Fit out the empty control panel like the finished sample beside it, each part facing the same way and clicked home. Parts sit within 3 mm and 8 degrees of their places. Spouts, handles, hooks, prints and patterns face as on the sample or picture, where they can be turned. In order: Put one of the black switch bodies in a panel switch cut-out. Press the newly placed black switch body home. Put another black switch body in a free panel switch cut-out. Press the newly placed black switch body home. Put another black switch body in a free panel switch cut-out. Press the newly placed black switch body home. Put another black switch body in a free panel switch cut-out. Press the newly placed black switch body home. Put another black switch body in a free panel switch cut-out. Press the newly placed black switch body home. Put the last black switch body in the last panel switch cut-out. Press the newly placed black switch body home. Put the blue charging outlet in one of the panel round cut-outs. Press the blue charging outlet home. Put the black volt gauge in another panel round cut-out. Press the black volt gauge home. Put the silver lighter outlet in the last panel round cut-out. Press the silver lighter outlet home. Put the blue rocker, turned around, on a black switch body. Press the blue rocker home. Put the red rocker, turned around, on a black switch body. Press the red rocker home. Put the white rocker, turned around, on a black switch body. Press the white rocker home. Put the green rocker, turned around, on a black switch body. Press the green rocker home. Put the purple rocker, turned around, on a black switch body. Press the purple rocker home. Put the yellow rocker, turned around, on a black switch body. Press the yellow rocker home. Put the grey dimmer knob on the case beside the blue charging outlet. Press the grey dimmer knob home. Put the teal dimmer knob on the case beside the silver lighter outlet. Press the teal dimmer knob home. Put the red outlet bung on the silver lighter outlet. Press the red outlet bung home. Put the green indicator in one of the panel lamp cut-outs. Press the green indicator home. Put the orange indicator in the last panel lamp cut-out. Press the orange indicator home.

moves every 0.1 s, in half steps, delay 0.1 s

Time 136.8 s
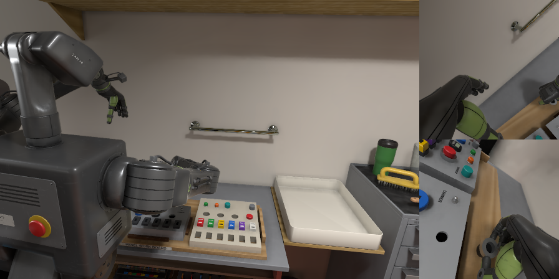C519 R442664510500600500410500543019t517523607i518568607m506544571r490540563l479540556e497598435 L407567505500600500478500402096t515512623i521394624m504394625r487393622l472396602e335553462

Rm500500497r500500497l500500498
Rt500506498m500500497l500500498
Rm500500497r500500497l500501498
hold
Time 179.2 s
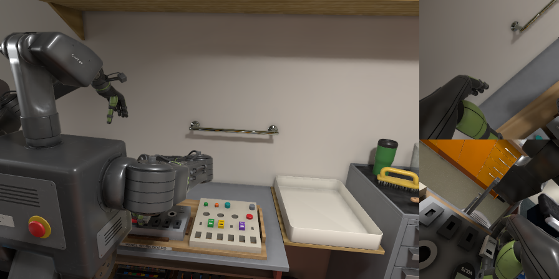C519 R439658461503600501490501401023t516520606i517573608m506545563r490541556l478541551e492591439 L407567505500600500478500402096t515512623i521394624m504394625r487393622l472396602e335553462

Rt500499500i500502500m500499503r500499502l500499502
Rm500500506r500499504l501497503
R502494498m500500506l500499505
R502482498m500500506r500500506l500500503
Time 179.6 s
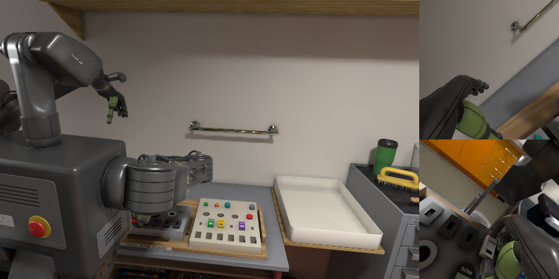C519 R439658461503600501490501401027t516518607i516575608m506544566r490540558l478540553e492592439 L407567505500600500478500402096t515512623i521394624m504394625r487393622l472396602e335553462

R501474494m500499505l500500502
R500480480500500502500r500500504l501500502
R499490468m500500502
R499498470498500502500r500500502l500500502
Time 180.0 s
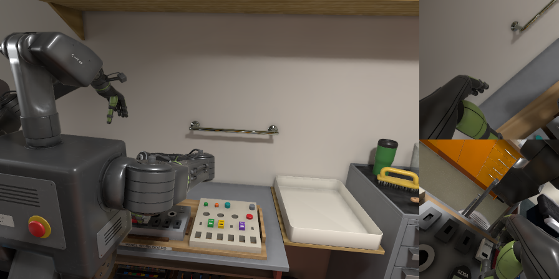C519 R439654459502600501490501401027t516518607i516576608m506543573r490540564l478539557e494590439 L407567505500600500478500402096t515512623i521394624m504394625r487393622l472396602e335553462

R500506480m500500501l500500502
R501514490500500502500
R501518494e498504500
R501522494
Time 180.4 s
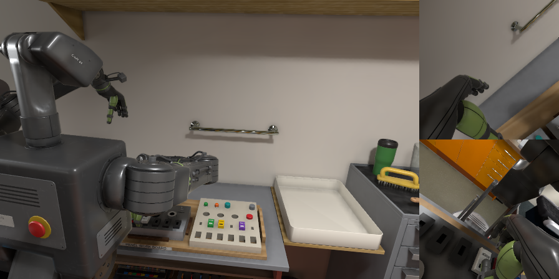C519 R439655455501600501490501401026t516518606i516576608m506543574r490540566l478539559e497591438 L407567505500600500478500402096t515512623i521394624m504394625r487393622l472396602e335553462

R501528494
R501530494
R501532492t500498501
hold
